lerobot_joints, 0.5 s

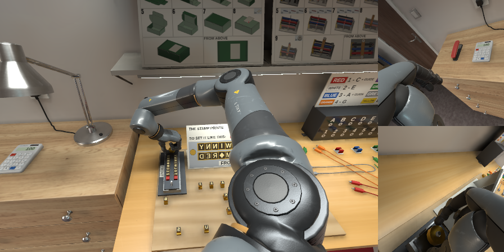R joints 74 74 -95 79 -105 91 -42, 513 -445 937, 0 0 -100, -44 -90 0, 21, tips 17 21 124, 26 72 125, 6 44 74, -13 40 66. L joints 65 66 -26 116 70 -102 52, 570 209 1302, 0 0 -100, -100 0 0, 96, tips 17 13 122, 29 -106 123, 6 -107 125, -18 -107 121. Torso joints 725. Base. Head -51 38. Camera 105 -67 1493, 50 -62 -61, -78 -63 0
{"right_j1.pos": 73.7, "right_j2.pos": 74.3, "right_j3.pos": -94.7, "right_j4.pos": 78.7, "right_j5.pos": -104.6, "right_j6.pos": 91.2, "right_j7.pos": -42.0, "right_grip.pos": 22, "right_thumb_x.pos": 16.6, "right_thumb_y.pos": 20.5, "right_thumb_z.pos": 123.6, "right_index_x.pos": 25.8, "right_index_y.pos": 72.5, "right_index_z.pos": 125.1, "right_middle_x.pos": 5.6, "right_middle_y.pos": 43.5, "right_middle_z.pos": 74.4, "right_ring_x.pos": -13.1, "right_ring_y.pos": 40.4, "right_ring_z.pos": 66.3, "left_j1.pos": 64.7, "left_j2.pos": 65.8, "left_j3.pos": -25.7, "left_j4.pos": 115.9, "left_j5.pos": 69.7, "left_j6.pos": -102.0, "left_j7.pos": 52.4, "left_grip.pos": 100, "left_thumb_x.pos": 16.9, "left_thumb_y.pos": 12.6, "left_thumb_z.pos": 122.0, "left_index_x.pos": 29.1, "left_index_y.pos": -106.0, "left_index_z.pos": 123.5, "left_middle_x.pos": 5.6, "left_middle_y.pos": -106.9, "left_middle_z.pos": 124.6, "left_ring_x.pos": -18.0, "left_ring_y.pos": -107.0, "left_ring_z.pos": 121.0, "t1.pos": 724.9, "forward.pos": 0.0, "left.pos": 0.0, "turn_left.pos": 0.0, "pan.pos": -50.9, "tilt.pos": 37.6}

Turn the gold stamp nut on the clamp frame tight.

{"right_j1.pos": 73.6, "right_j2.pos": 74.2, "right_j3.pos": -94.7, "right_j4.pos": 78.6, "right_j5.pos": -104.5, "right_j6.pos": 91.2, "right_j7.pos": -41.9, "right_grip.pos": 10, "right_thumb_x.pos": 16.7, "right_thumb_y.pos": 27.8, "right_thumb_z.pos": 123.6, "right_index_x.pos": 25.4, "right_index_y.pos": 67.2, "right_index_z.pos": 125.2, "right_middle_x.pos": 5.6, "right_middle_y.pos": 43.5, "right_middle_z.pos": 74.6, "right_ring_x.pos": -13.2, "right_ring_y.pos": 40.4, "right_ring_z.pos": 66.4, "left_j1.pos": 64.7, "left_j2.pos": 65.8, "left_j3.pos": -25.7, "left_j4.pos": 115.9, "left_j5.pos": 69.7, "left_j6.pos": -102.0, "left_j7.pos": 52.4, "left_grip.pos": 100, "left_thumb_x.pos": 16.8, "left_thumb_y.pos": 12.6, "left_thumb_z.pos": 122.0, "left_index_x.pos": 29.1, "left_index_y.pos": -106.0, "left_index_z.pos": 123.5, "left_middle_x.pos": 5.6, "left_middle_y.pos": -106.9, "left_middle_z.pos": 124.6, "left_ring_x.pos": -18.0, "left_ring_y.pos": -107.0, "left_ring_z.pos": 121.0, "t1.pos": 724.9, "forward.pos": 0.0, "left.pos": 0.0, "turn_left.pos": 0.0, "pan.pos": -50.7, "tilt.pos": 37.6}
